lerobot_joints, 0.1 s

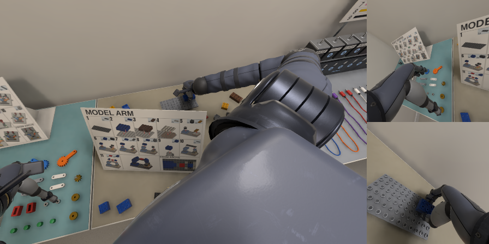R joints 5 71 -44 106 13 -50 87, 427 -434 25, 1 0 -100, 89 -46 1, 25, tips 14 28 124, 24 67 125, 6 68 125, -10 43 56, -22 42 51. L joints 17 25 -21 144 16 -115 36, 402 178 250, 0 0 -100, -100 0 0, 96, tips 15 12 123, 21 -106 124, 4 -106 125, -13 -107 122, -28 -104 102. Torso joints 835. Base. Head -46 62. Camera 93 -45 687, 33 -34 -88, -72 -69 0
{"right_j1.pos": 4.8, "right_j2.pos": 70.8, "right_j3.pos": -43.9, "right_j4.pos": 106.2, "right_j5.pos": 13.2, "right_j6.pos": -50.3, "right_j7.pos": 86.5, "right_grip.pos": 26, "right_thumb_x.pos": 13.8, "right_thumb_y.pos": 27.5, "right_thumb_z.pos": 123.6, "right_index_x.pos": 24.3, "right_index_y.pos": 67.4, "right_index_z.pos": 125.1, "right_middle_x.pos": 6.4, "right_middle_y.pos": 67.8, "right_middle_z.pos": 125.2, "right_ring_x.pos": -9.8, "right_ring_y.pos": 43.0, "right_ring_z.pos": 56.0, "right_little_x.pos": -22.0, "right_little_y.pos": 42.0, "right_little_z.pos": 50.7, "left_j1.pos": 17.3, "left_j2.pos": 25.4, "left_j3.pos": -21.3, "left_j4.pos": 143.9, "left_j5.pos": 16.3, "left_j6.pos": -114.6, "left_j7.pos": 36.4, "left_grip.pos": 100, "left_thumb_x.pos": 15.1, "left_thumb_y.pos": 12.0, "left_thumb_z.pos": 123.1, "left_index_x.pos": 21.1, "left_index_y.pos": -105.7, "left_index_z.pos": 124.2, "left_middle_x.pos": 4.0, "left_middle_y.pos": -106.2, "left_middle_z.pos": 125.3, "left_ring_x.pos": -12.5, "left_ring_y.pos": -106.9, "left_ring_z.pos": 121.5, "left_little_x.pos": -28.1, "left_little_y.pos": -104.4, "left_little_z.pos": 102.2, "t1.pos": 834.9, "forward.pos": 0.0, "left.pos": 0.0, "turn_left.pos": 0.0, "pan.pos": -46.4, "tilt.pos": 61.8}

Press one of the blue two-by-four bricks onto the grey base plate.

{"right_j1.pos": 4.7, "right_j2.pos": 68.7, "right_j3.pos": -44.5, "right_j4.pos": 103.1, "right_j5.pos": 11.9, "right_j6.pos": -48.7, "right_j7.pos": 85.8, "right_grip.pos": 11, "right_thumb_x.pos": 19.0, "right_thumb_y.pos": 67.6, "right_thumb_z.pos": 105.5, "right_index_x.pos": 21.3, "right_index_y.pos": 47.5, "right_index_z.pos": 118.2, "right_middle_x.pos": 5.5, "right_middle_y.pos": 47.9, "right_middle_z.pos": 116.7, "right_ring_x.pos": -10.0, "right_ring_y.pos": 42.4, "right_ring_z.pos": 55.9, "right_little_x.pos": -21.7, "right_little_y.pos": 42.0, "right_little_z.pos": 50.6, "left_j1.pos": 18.0, "left_j2.pos": 25.0, "left_j3.pos": -22.0, "left_j4.pos": 143.1, "left_j5.pos": 15.9, "left_j6.pos": -114.8, "left_j7.pos": 36.4, "left_grip.pos": 100, "left_thumb_x.pos": 15.1, "left_thumb_y.pos": 12.0, "left_thumb_z.pos": 123.1, "left_index_x.pos": 21.1, "left_index_y.pos": -105.7, "left_index_z.pos": 124.2, "left_middle_x.pos": 4.0, "left_middle_y.pos": -106.2, "left_middle_z.pos": 125.3, "left_ring_x.pos": -12.5, "left_ring_y.pos": -106.9, "left_ring_z.pos": 121.5, "left_little_x.pos": -28.1, "left_little_y.pos": -104.4, "left_little_z.pos": 102.2, "t1.pos": 834.2, "forward.pos": 0.0, "left.pos": 0.0, "turn_left.pos": 0.0, "pan.pos": -46.4, "tilt.pos": 61.8}
